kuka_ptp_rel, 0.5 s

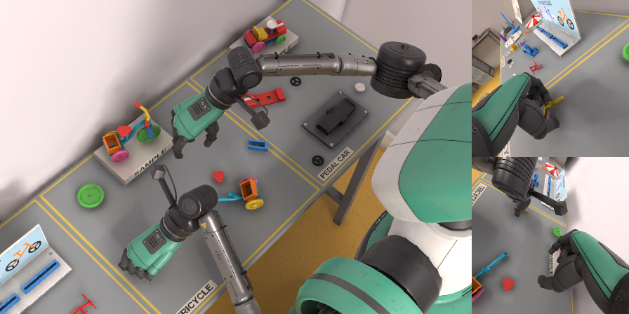R joints 71 23 -63 91 71 -67 -14, 520 54 126, 4 0 -100, 32 95 2, 32, tips 15 14 124, 16 78 126, 6 44 74, -10 40 66, -21 39 59. L joints 15 8 -15 111 -34 -111 83, 458 268 6, 10 4 -99, -16 -98 -6, 4, tips 17 -32 106, 19 -58 108, 6 -44 74, -10 -40 66, -21 -39 59. Torso joints 242. Base. Camera 35 566 1277, 30 -41 -86, -74 -67 6

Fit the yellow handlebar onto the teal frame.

R: PTP_REL {A1 -12.34, A2 21.24, A3 4.52, A4 15.04, A5 14.77, A6 8.15, A7 -44.31}
R: GRIP(33.5)
R: SET_thumb({thumb_x -0.1, thumb_y 0.5, thumb_z 0.0})
R: SET_index({index_x 0.0, index_y 0.1, index_z 0.0})
L: PTP_REL {A1 0.41, A2 5.70, A3 -11.80, A4 3.11, A5 -4.42, A6 3.31, A7 -12.66}
L: GRIP(0.0)
L: SET_thumb({thumb_x 0.1, thumb_y -4.4, thumb_z -1.0})
L: SET_index({index_x 0.9, index_y 4.4, index_z -1.9})
L: SET_middle({middle_x 0.1, middle_y -0.1, middle_z -4.4})
L: SET_ring({ring_x 0.0, ring_y 0.0, ring_z -4.3})
L: SET_little({little_x 0.9, little_y -0.3, little_z -4.0})
